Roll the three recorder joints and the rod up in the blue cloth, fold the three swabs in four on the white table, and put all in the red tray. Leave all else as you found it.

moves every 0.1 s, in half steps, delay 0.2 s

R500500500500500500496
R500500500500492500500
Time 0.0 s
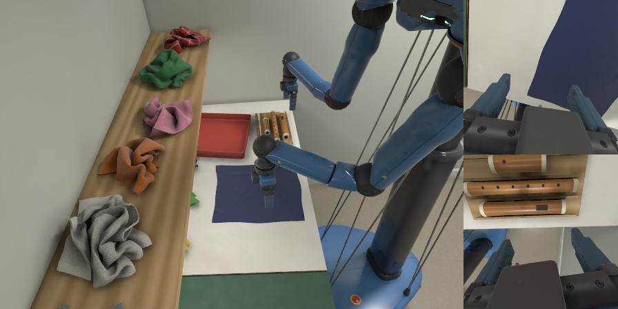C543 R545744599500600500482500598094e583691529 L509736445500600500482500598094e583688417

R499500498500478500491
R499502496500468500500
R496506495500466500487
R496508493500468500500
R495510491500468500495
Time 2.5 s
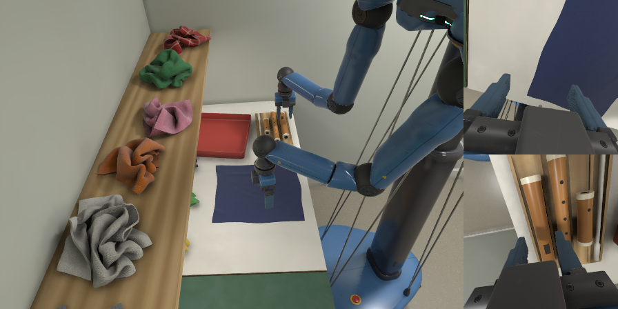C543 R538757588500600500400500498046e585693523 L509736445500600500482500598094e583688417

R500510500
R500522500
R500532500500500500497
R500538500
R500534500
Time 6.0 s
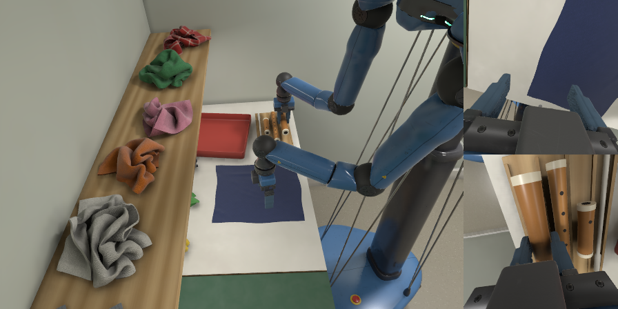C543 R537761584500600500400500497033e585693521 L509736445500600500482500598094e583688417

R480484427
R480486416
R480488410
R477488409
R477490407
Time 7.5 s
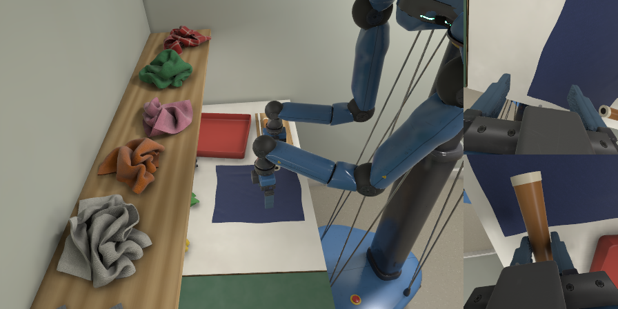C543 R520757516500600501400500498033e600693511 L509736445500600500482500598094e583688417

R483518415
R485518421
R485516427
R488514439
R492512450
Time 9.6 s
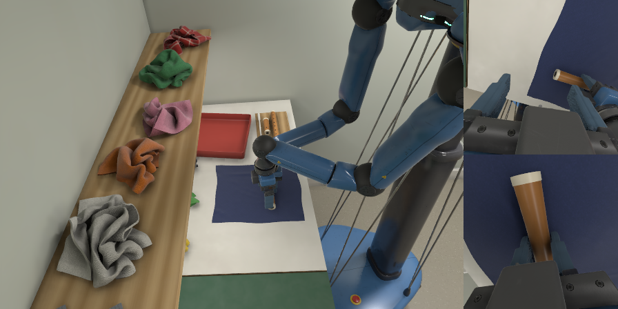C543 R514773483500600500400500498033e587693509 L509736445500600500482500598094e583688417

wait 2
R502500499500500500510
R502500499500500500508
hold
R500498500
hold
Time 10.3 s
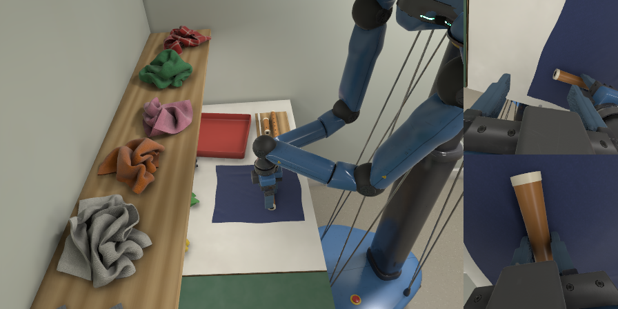C543 R514773483500600500400500498039e587693509 L509736445500600500482500598094e583688417

hold
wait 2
R500492500
R500482500
R501474502
R501468502
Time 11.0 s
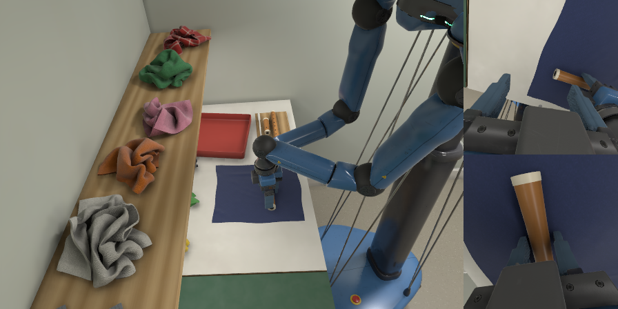C543 R514772483500600500400500498041e587693509 L509736445500600500482500598094e583688417

R501466502
R501468504
R500474513
R501478525
R502480541
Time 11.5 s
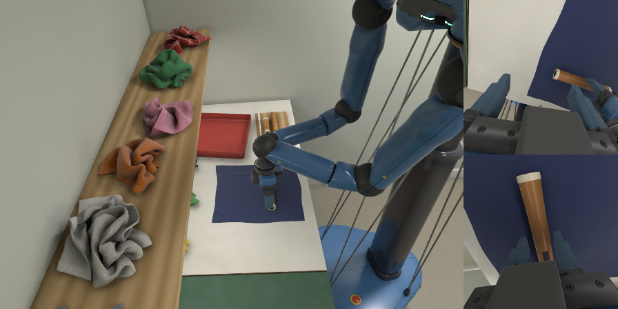C543 R514764483500600500400500498041e589694510 L509736445500600500482500598094e583688417

R501482560
R499482575
R501482587
R503484595
R502486599
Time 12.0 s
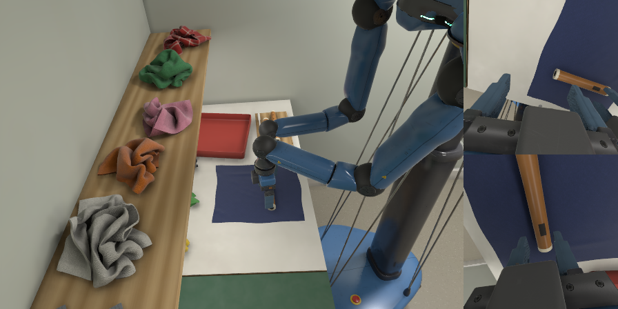C543 R514759497500600499400500498041e593694511 L509736445500600500482500598094e583688417

R500488600
R502490598
R501492594
R499496588
R500500584
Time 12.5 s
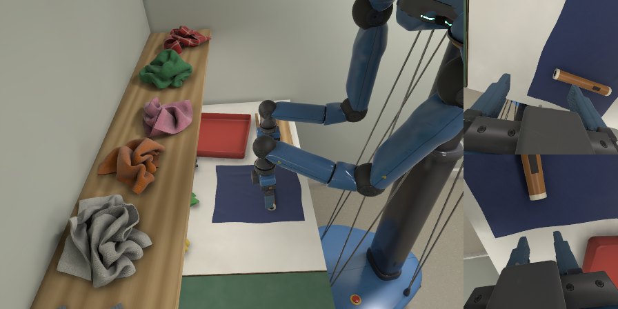C543 R515755526500600499400500498041e593694511 L509736445500600500482500598094e583688417

R502502583
R500502585
R501506587
R501508587
R501508587502500499497
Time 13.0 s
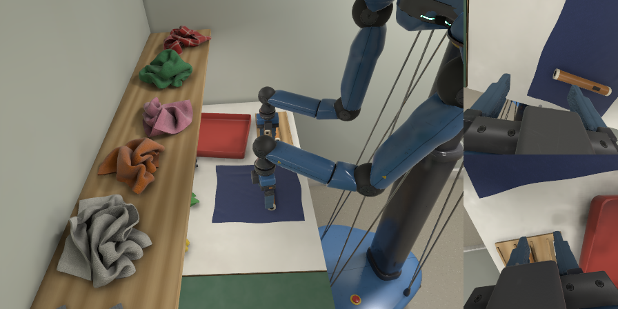C543 R515755550500600499400500498041e586693515 L509736445500600500482500598094e583688417

R501508587502500499497
R502508583
R502508577
R501506568
R500506558
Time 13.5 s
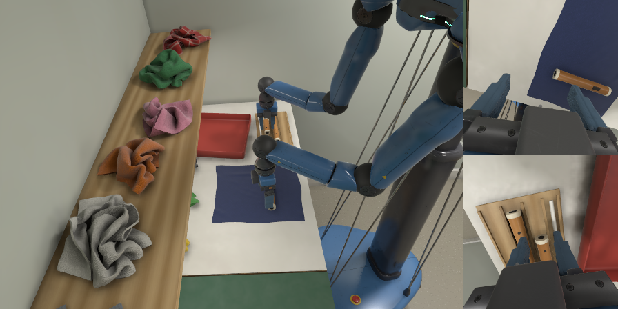C543 R516758574500600500400500498039e577691525 L509736445500600500482500598094e583688417

R500506548
R500504535
R502502520501498502500
R500500508
R501498502
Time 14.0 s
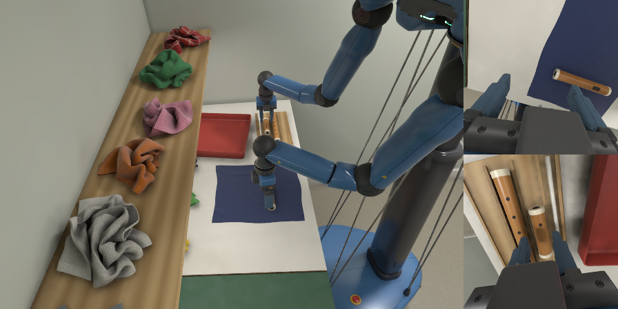C543 R516759587500600500400500498038e572689532 L509736445500600500482500598094e583688417

hold
hold
R498508501
R499518502
R499524502
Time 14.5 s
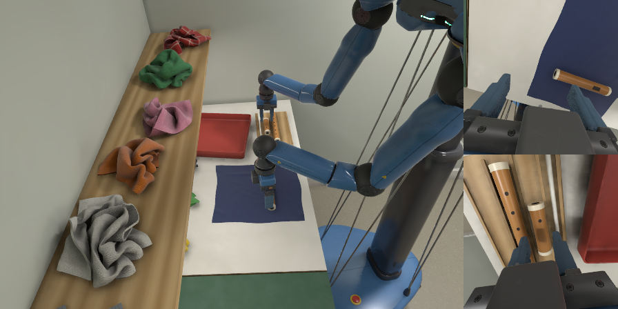C543 R516759588500600500400500497038e573689532 L509736445500600500482500598094e583688417

R497526503
R498526501
R500524500
R502522499
R502520499
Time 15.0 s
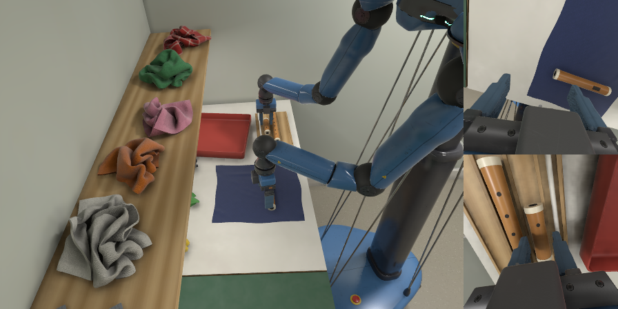C543 R516766588500600500400500497038e571688534 L509736445500600500482500598094e583688417

R500514500
R498510501
hold
hold
R502500499500500500495
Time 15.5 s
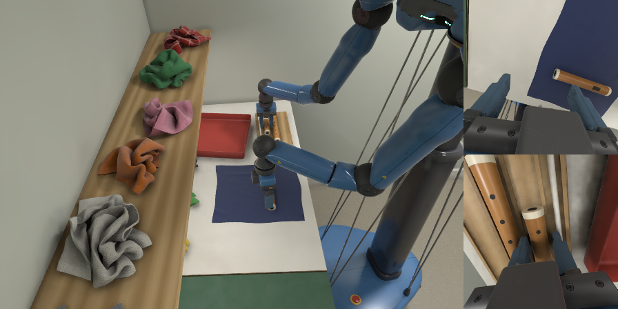C543 R516771588500600500400500497037e570687535 L509736445500600500482500598094e583688417

hold
R500500500500500500495
hold
hold
R500498500500500500495
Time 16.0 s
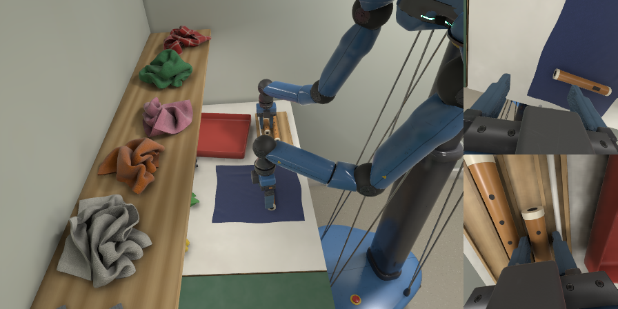C543 R516771588500600500400500497038e570688535 L509736445500600500482500598094e583688417

hold
hold
hold
R500500500500500500495
hold
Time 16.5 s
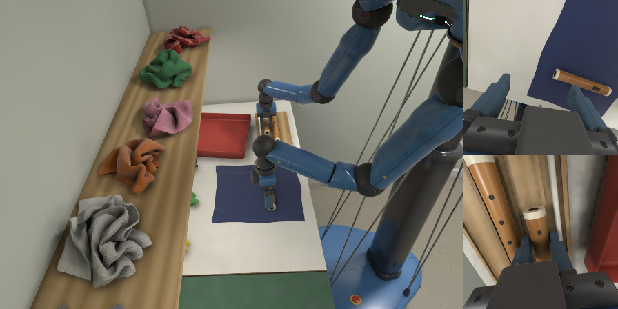C543 R516771588500600500400500497031e570688535 L509736445500600500482500598094e583688417

R500500500500500500495
hold
hold
R500500500500500500504
R500496500
R501488498
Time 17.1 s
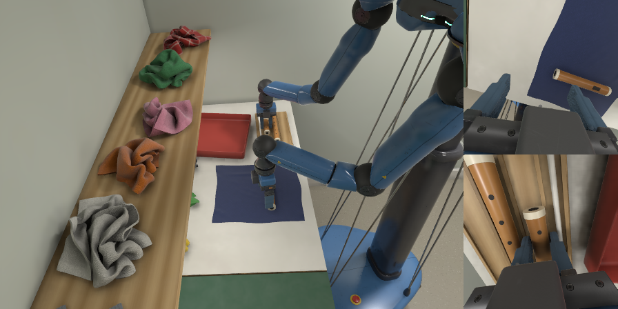C543 R516771588500600500400500497030e570688535 L509736445500600500482500598094e583688417

R501478498
R501470496
R501466496
R500468494
R499474490499500498500
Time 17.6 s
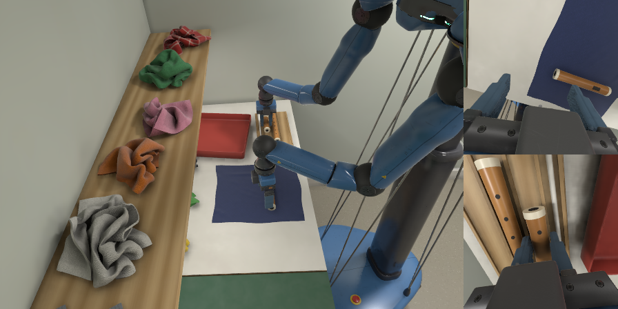C543 R516766588500600500400500497030e571688533 L509736445500600500482500598094e583688417

R498482480500500494500
R496486464499500490500
R494486445499500490500
R492486429500500492500
R490486417502500491500
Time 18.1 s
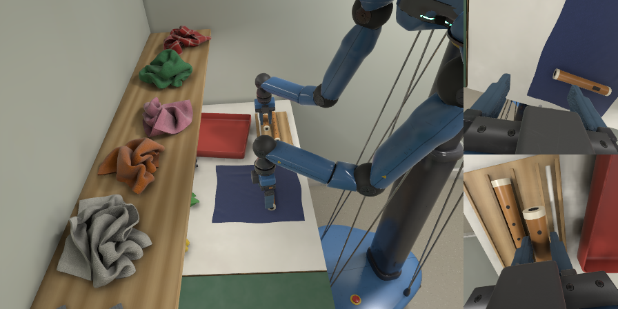C543 R515760581505600500400505497030e572689530 L509736445500600500482500598094e583688417

R490488409502500491500
R488490403500502492500
R488492401497502490500
R488494401497500490500
R489496405500500492500
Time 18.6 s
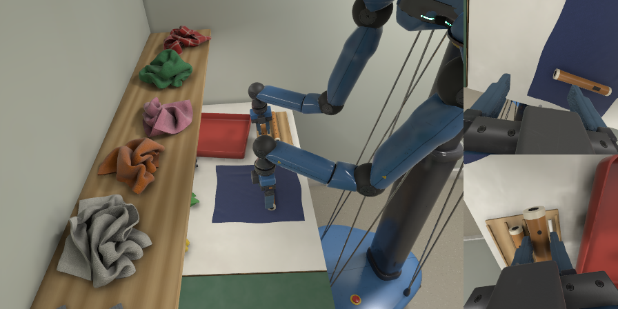C543 R512757557513599501401513498030e575691521 L509736445500600500482500598094e583688417

R489496412500500492500
R490498415497500490500
R491502419497500490500
R491508421499500490500
R493512419499502490500
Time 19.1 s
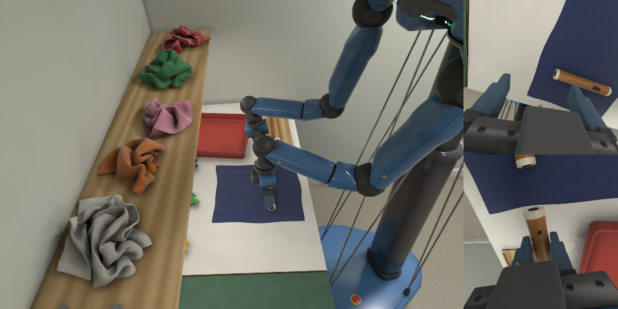C543 R508756530523597501403523497030e573691515 L509736445500600500482500598094e583688417

R492514415500502492500
R491516413500500492500
R494518414499500490500
R493520419499500490500
R493520425500500492500
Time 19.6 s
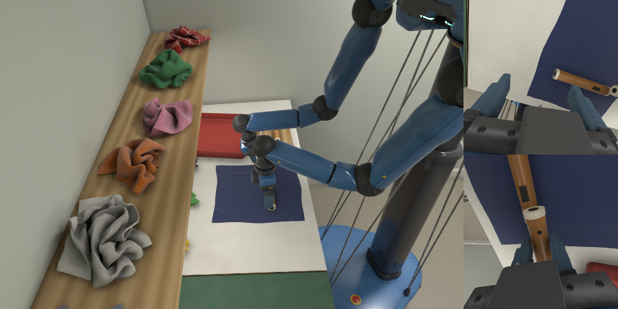C543 R506760506532595501405532498030e566689510 L509736445500600500482500598094e583688417

R494520431500500492500
R496518437499500490500
R495514447499500490500
R495510462500502492500
R499508475500502492500
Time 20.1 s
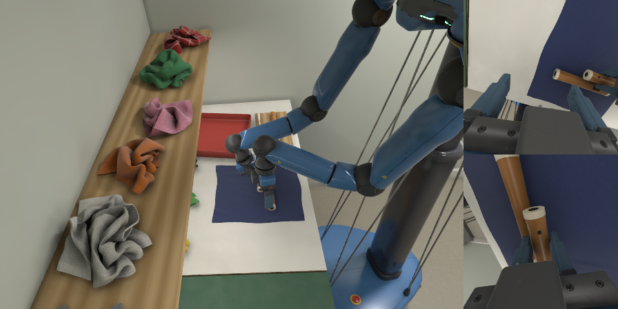C543 R505766489540591501409540498030e556686504 L509736445500600500482500598094e583688417

R500504485498500494500
hold
hold
hold
R500506500
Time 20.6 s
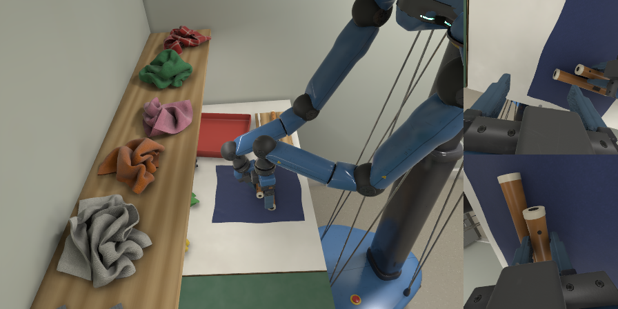C543 R504767484545589501411545498030e549681501 L509736445500600500482500598094e583688417

R502512499
R502514499
R502516501
R502514501
R502512499
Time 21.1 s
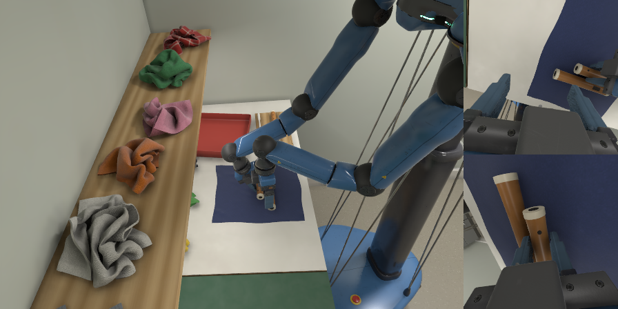C543 R504770484545589501411545498030e548681500 L509736445500600500482500598094e583688417

R500508500
R500504500
R500502500
hold
hold
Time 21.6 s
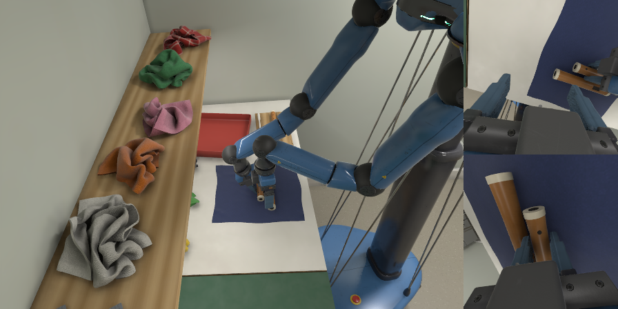C543 R505772484545589501411545498030e546679500 L509736445500600500482500598094e583688417

R500500500500500500510
R500498500499500498505
hold
hold
hold
hold
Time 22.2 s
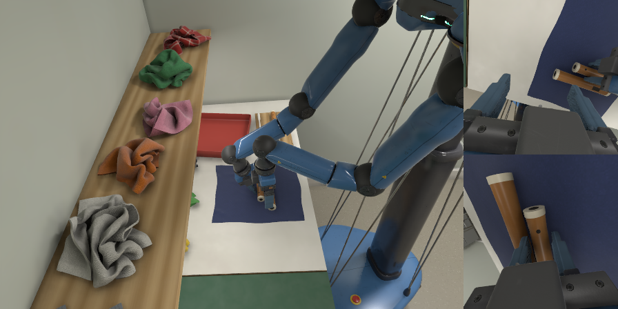C543 R504772484546589500411546498035e545679500 L509736445500600500482500598094e583688417

hold
hold
hold
hold
R502498499
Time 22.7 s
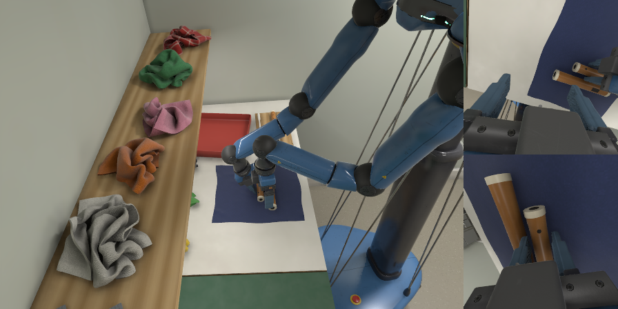C543 R505772484546589500411546498035e545679500 L509736445500600500482500598094e583688417

R502494499
R500490500
R500488500
R502490499
R502492499
R502494501
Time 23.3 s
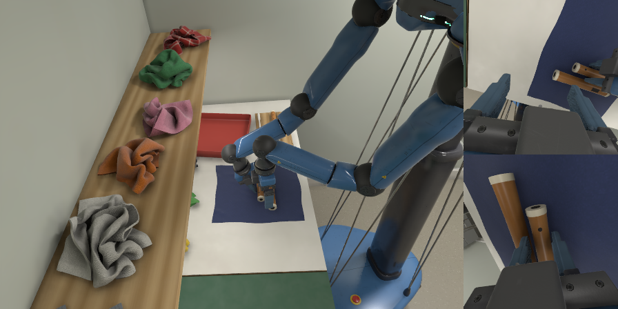C543 R505770484546589500411546498035e546680500 L509736445500600500482500598094e583688417

R502498501
R504500501
R506500500
hold
R504498499
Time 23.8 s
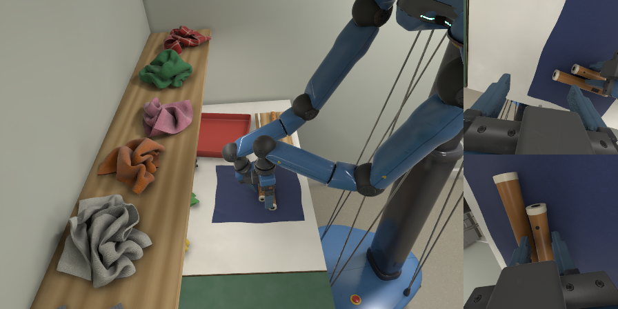C543 R505769484546589500411546498035e548681501 L509736445500600500482500598094e583688417

hold
hold
hold
hold
R498496501
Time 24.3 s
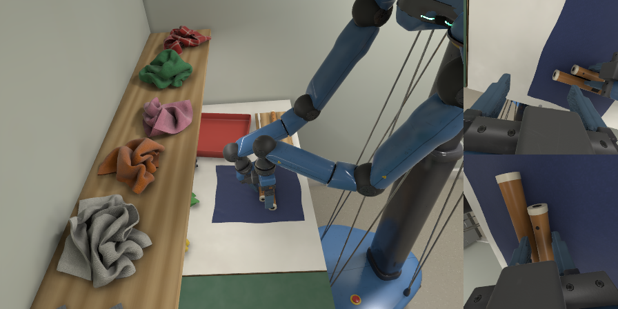C543 R506769484546589500411546498035e549682501 L509736445500600500482500598094e583688417

R496494501
R494490500
R494484500
R494480500
R494482502
R494482502
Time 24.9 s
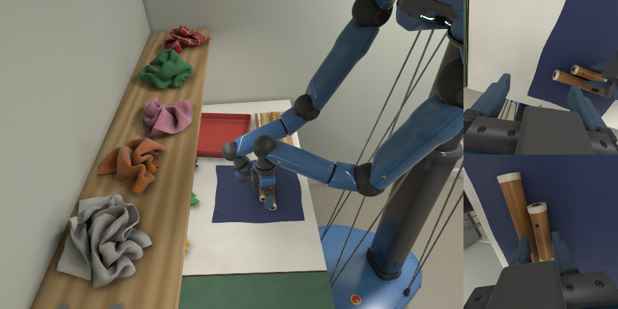C543 R505767484545589500411545498035e549682501 L509736445500600500482500598094e583688417

R497484503501500502500
R498486509502500506500
R502486520501500510497
R504484534500500513500
R506486550499500511500
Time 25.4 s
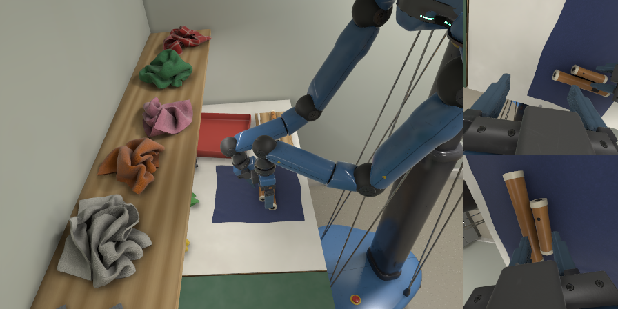C543 R504762485544590501410544498035e552683502 L509736445500600500482500598094e583688417

R507486565499500511500
R506486576500498513497
R506488584501498512500
R508488589501500512500
R507488596500500513500
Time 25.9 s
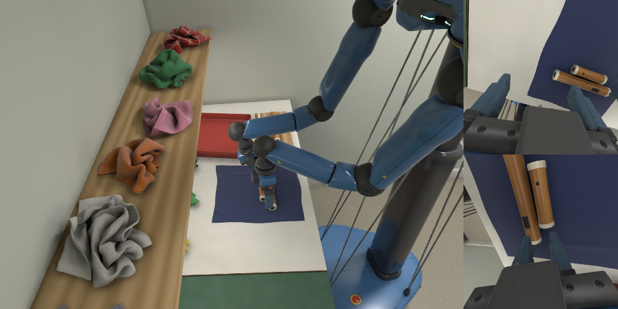C543 R505758500533595500405533498029e564689508 L509736445500600500482500598094e583688417

R508490598499500511497
R505490596501500510500
R503492595501498512500
R503496589501498512500
R503498582501500512500
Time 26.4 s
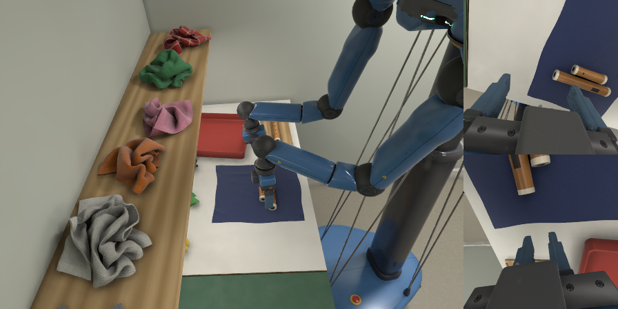C543 R507755529521598500402521498026e574692515 L509736445500600500482500598094e583688417

R500498579501500510500
R500500577502500506497
R498502580501500504500
R498502584
R496502587501500504500
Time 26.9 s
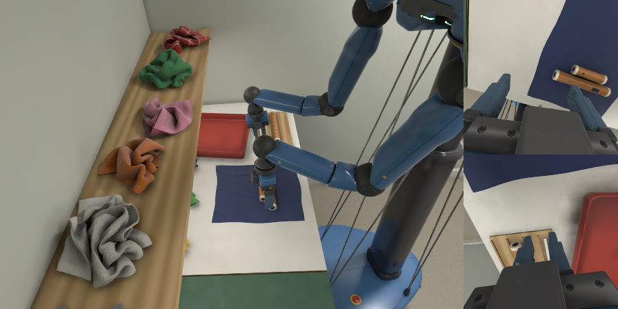C543 R508755550512599500401512497026e574691519 L509736445500600500482500598094e583688417

R499504588501500504500
R499506588501498504500
R499506588501498504500
R500506585501500504500
R500506584501500504497
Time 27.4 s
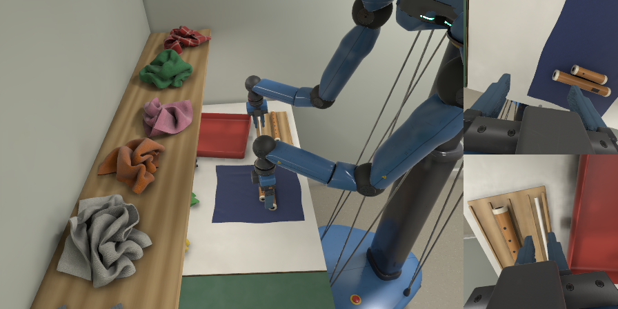C543 R507756574509600500400509497023e567688529 L509736445500600500482500598094e583688417

R498508580502500506500
R499508573
R498508565499500504500
R499508559499500504500
R500510550501500504500
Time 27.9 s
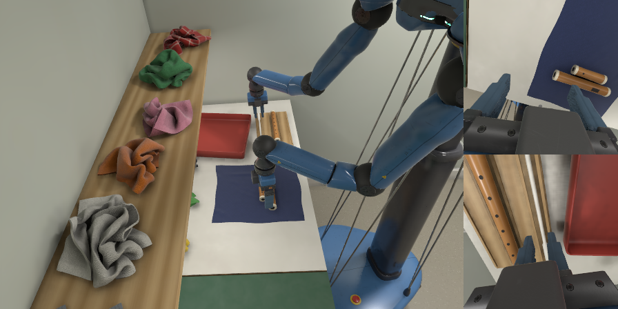C543 R507758597505600500400505497020e561682543 L509736445500600500482500598094e583688417

R500510542501500504500
R500510529501500504500
R499510519501500504500
R500512508
R499514504501500502500
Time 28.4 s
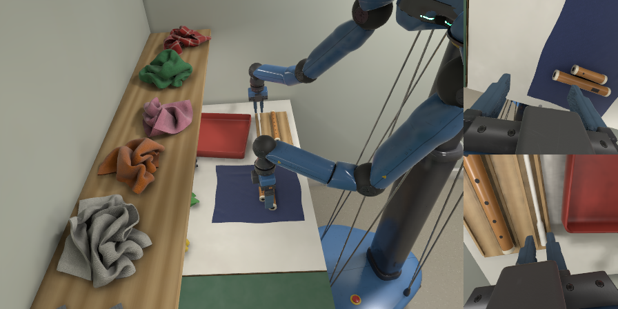C543 R507761610501600500400501497020e556674554 L509736445500600500482500598094e583688417

R499518502
R501522502
R499524502
R498524501
R500516500
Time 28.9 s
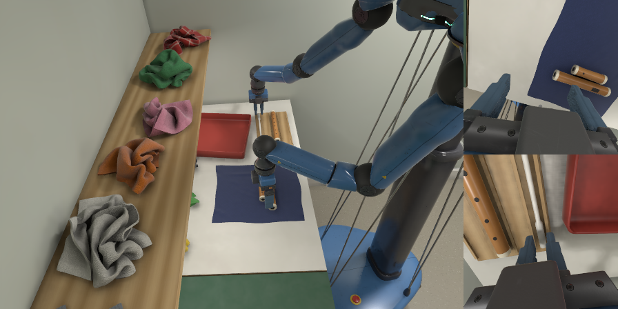C543 R507766611500600500400500497020e553670558 L509736445500600500482500598094e583688417

R502508499e471446536
Re476454530
R500498500
hold
hold
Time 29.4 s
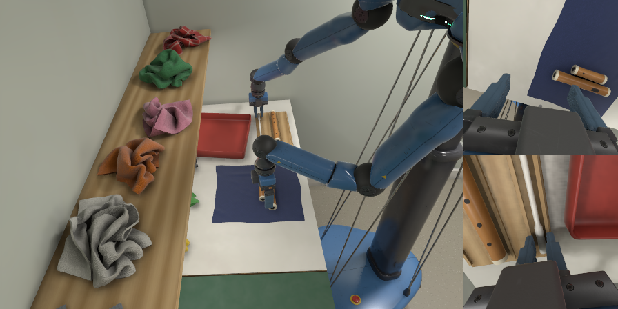C543 R507770612500600500400500497020e546658566 L509736445500600500482500598094e583688417

hold
Re491484511
hold
Re491486511
hold
hold
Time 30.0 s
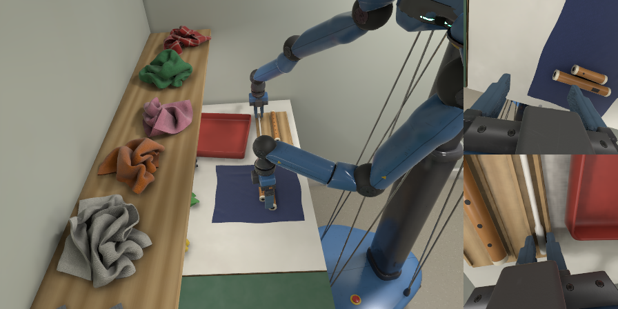C543 R507770611500600500400500497020e544656568 L509736445500600500482500598094e583688417

hold
hold
hold
R500502500
R500508500e500508500 L500506500e500508500
R502514499e497508503 L500514500e500516500
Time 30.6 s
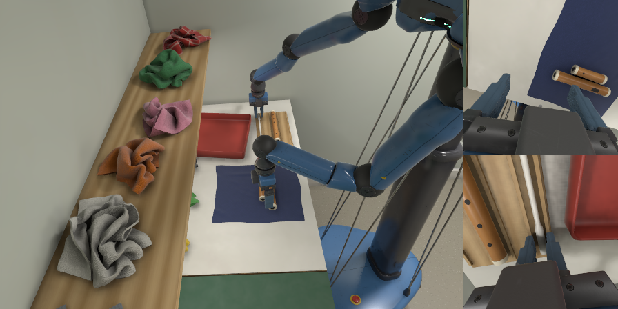C543 R507770611500600500400500497020e544655568 L509736445500600500482500598094e583689417

R500512500e499510502 L500512500e500514500
L500504500
hold
hold
hold
